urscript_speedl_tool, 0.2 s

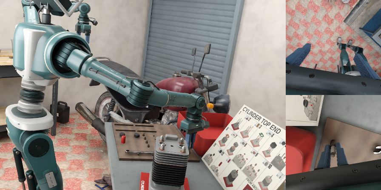R 270 543 1249, 1 100 -1, -77 0 -64, 15. L -335 222 1822, 0 100 0, 57 0 -82, 110. Base. Camera 592, 3 26 97, 99 -12 0

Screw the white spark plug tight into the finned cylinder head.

speedl(in_tool([0.001, 0.002, -0.012, 0.00, 0.00, 0.00]), a=5) # right
rq_move(255) # right
speedl(in_tool([0.000, 0.000, 0.000, 0.00, 0.00, 0.00]), a=5) # left
rq_move(0) # left
set_base([0.000, 0.000, 0.00])
